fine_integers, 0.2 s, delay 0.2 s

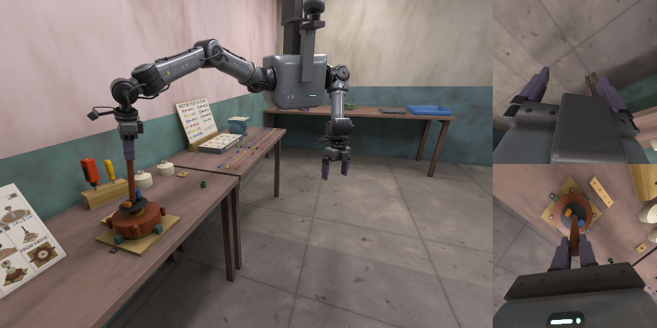R 381 -830 1122, -10 -15 -98, -97 -22 14, 20. L 462 -44 949, 0 0 -100, 7 -100 0, 94. Base. Camera 1197 -672 1374, -88 28 -38, 31 95 -3
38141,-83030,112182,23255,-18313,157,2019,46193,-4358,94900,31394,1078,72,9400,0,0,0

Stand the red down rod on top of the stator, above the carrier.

36344,-85608,111860,24632,-19402,-38,48,46120,-4431,94874,31389,1077,62,9400,4,1,1
